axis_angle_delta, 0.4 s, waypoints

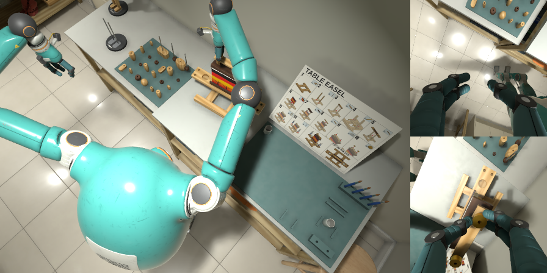R 621 -100 287, 2 0 -100, 97 24 2, 18, tips 0 -18 145, 12 15 146, -12 18 147. L 341 441 302, 0 0 -100, 0 -100 0, 30, tips 0 25 146, 12 -23 147, -12 -23 147. Base. Camera -25 -278 1102, 33 13 -93, 32 -95 -2

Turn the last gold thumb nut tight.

right position: 0.1 0.2 -0.1; rotation: 0.00 0.00 -1.00 54.0; gripper: 0.4; thumb: 0.0 0.1 -0.1; index: 0.0 -0.1 -0.1; middle: 0.0 -0.2 -0.1
left position: 0.0 0.0 0.0; gripper: 3.0; thumb: 0.0 0.1 0.0; index: 0.0 0.0 0.0; middle: 0.0 0.0 0.0
